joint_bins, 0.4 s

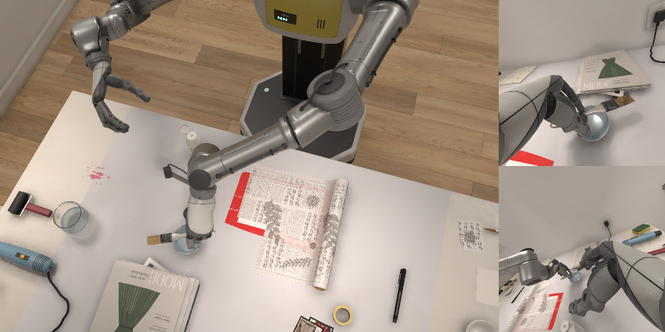R joints 9 58 16 130 81 -60 69, 560 -319 242, 15 87 -47, 99 -17 0, 79, tips 11 4 134, 25 99 136, 7 99 135, -12 99 131. L joints 98 14 -99 54 -112 55 -73, 779 -116 59, 18 -29 -94, -90 -44 -3, 0, tips 18 -39 122, 19 -61 124, 7 -49 68, -11 -46 60. Torso joints 582. Camera 996 205 1142, -38 -19 -90, -32 94 -7

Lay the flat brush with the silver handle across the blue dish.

128 128 128 128 128 128 128 194 128 128 128 128 128 128 128 128 128 128 128 128 127 128 127 130 125 126 132 1 127 131 129 127 124 130 128 129 130 128 129 130 128
